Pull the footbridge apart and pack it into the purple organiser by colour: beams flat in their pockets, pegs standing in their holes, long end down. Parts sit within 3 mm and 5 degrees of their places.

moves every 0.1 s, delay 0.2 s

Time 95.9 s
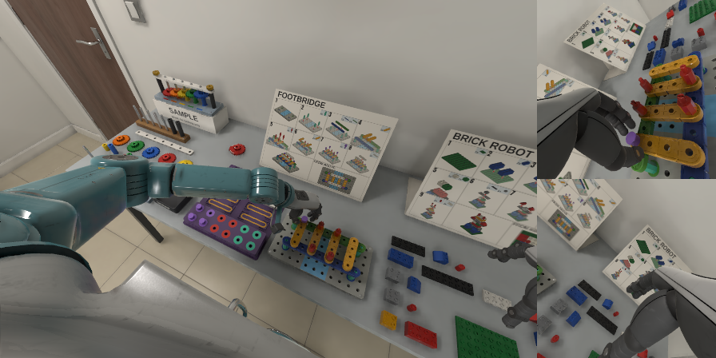C550 R605601277500600500544500590096t515488623i521606624m504606625e630538192 L529641333507600502405508468026t515474624i523432626m506433625e432579319

Lt500496500i500506500m500505500
Lt500497500i500506500m500505500
Lt500497500i500506500m500505500
Lt500497500i500501499m500500499
Lt500498500m500499499
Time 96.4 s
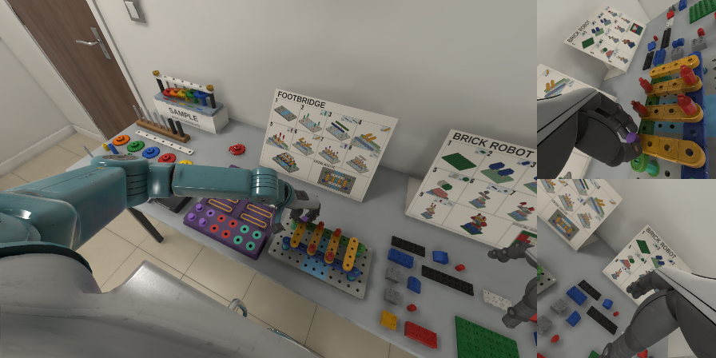C550 R605601277500600500544500590096t515488623i521606624m504606625e630538192 L529641333507600502405508468012t515468624i524441626m506440626e431579319

Lt501492498i499506498m500505498
Lt502481493i498513496m500512495
Lt502480492i498514496m499513495
Lt502480492m499512495
hold
L500498500
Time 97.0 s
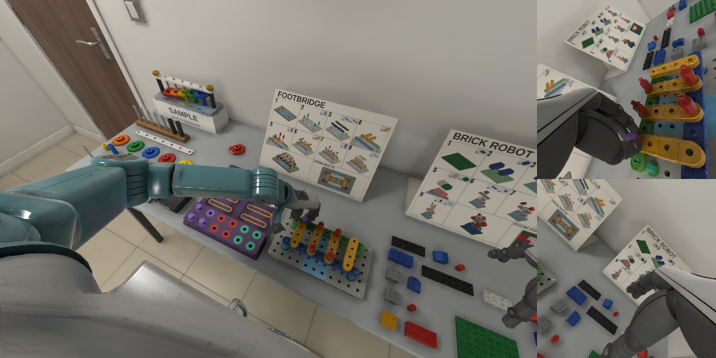C550 R605601277500600500544500590096t515488623i521606624m504606625e630538192 L529641333507600502405508468008t516465624i525443626m506441625e432579319

L500494500
L500488500t502480492i497512495
L500480500t502477490i496514494m500513494
L499473500t503474488i496515493m500515493
L492474501t503472487i496515493
L477479504t502479492i498512496m499512495
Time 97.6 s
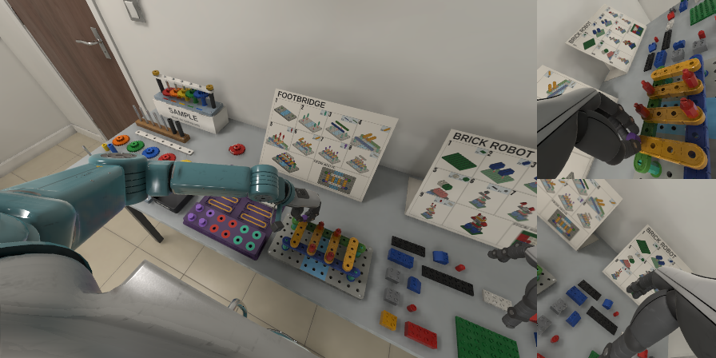C550 R605601277500600500544500590096t515488623i521606624m504606625e630538192 L529636333508600503405508468007t515465624i524444625m506441625e430576320

L461484508t503480492i498510496m498511495
L446492510t503479491i497511495m498512494
L438499511t504476490i497512495m499513493
L436504511t504474488i497513494m499515492
L436506511t505471487i497515494
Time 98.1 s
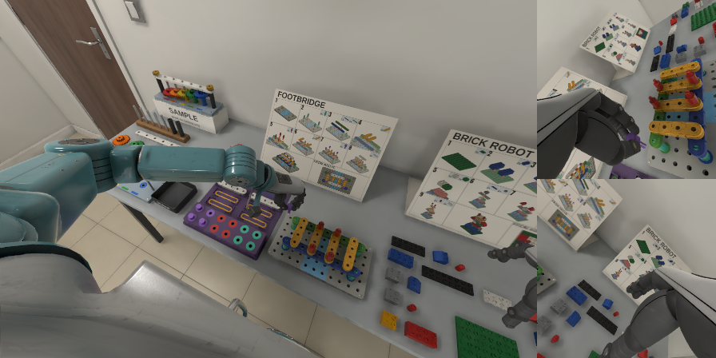C550 R605601277500600500544500590096t515488623i521606624m504606625e630538192 L510627336507600503405508468007t514465623i524444625m506441625e410566317

L435506511i496514494m498516492
L435506512
L436507512
L438510512
L444516511t504474488i496512495
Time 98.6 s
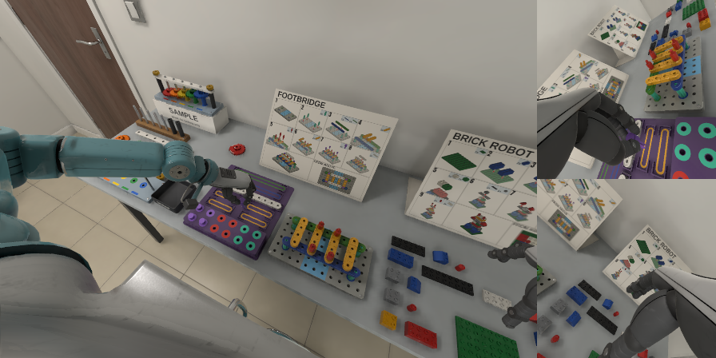C550 R605601277500600500544500590096t515488623i521606624m504606625e630538192 L476630343508600503406508468005t515463623i525446625m504441625e390550306

L455520508t503481493i497508497m502513494
L473522505t503482493
L489519502t503483493
L498511500m500513494
Lt502483494
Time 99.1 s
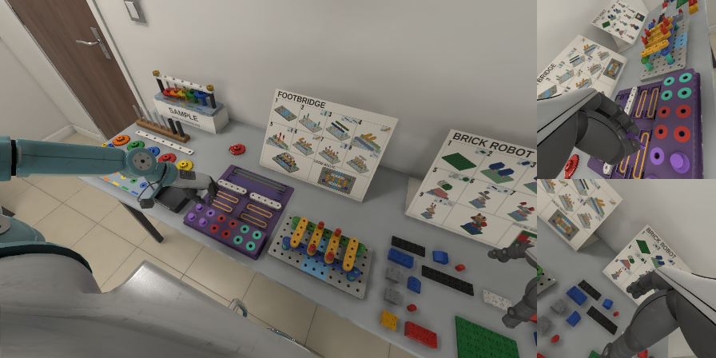C550 R605601277500600500544500590096t515488623i521606624m504606625e630538192 L453639347507600502406508468006t515464623i524446625m505440626e387549302

Lt502482493
hold
L501501500m501513493
L501503500
L501505500
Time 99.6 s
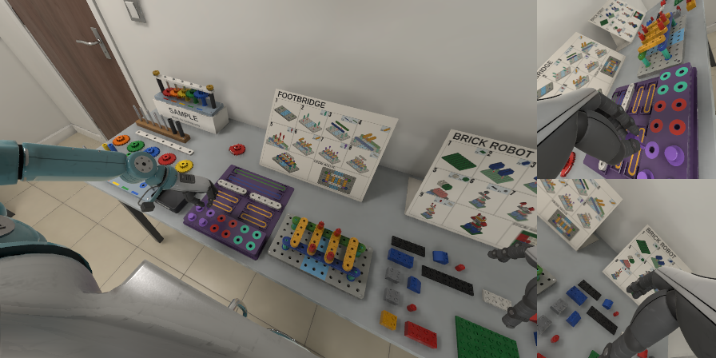C550 R605601277500600500544500590096t515488623i521606624m504606625e630538192 L453641347507600502405508468006t515464623i524446625m505440626e387549302

L500506499
L500506499
L501506500
L501506500
L500506500
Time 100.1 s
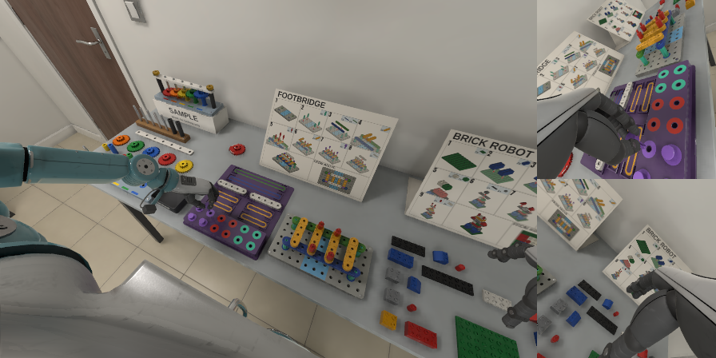C550 R605601277500600500544500590096t515488623i521606624m504606625e630538192 L453644347507600502405508468006t515464623i524446625m506440626e388551302

L500506500
L500506500
L500505500
L500505500
L500506500e503501503
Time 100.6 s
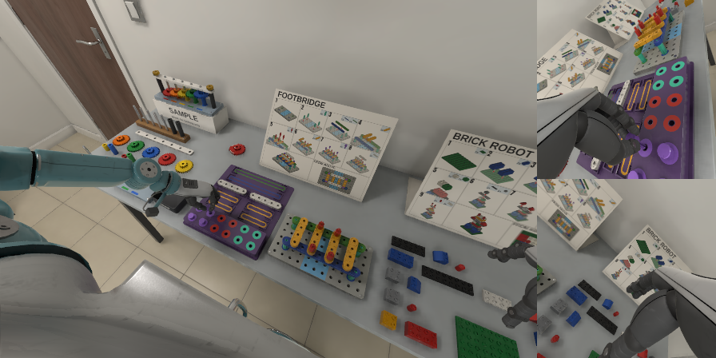C550 R605601277500600500544500590096t515488623i521606624m504606625e630538192 L453647347507600502405508468006t515464623i524446625m506440626e389553303

L500506500
L500506500
L499506499
L499506500
L499506500
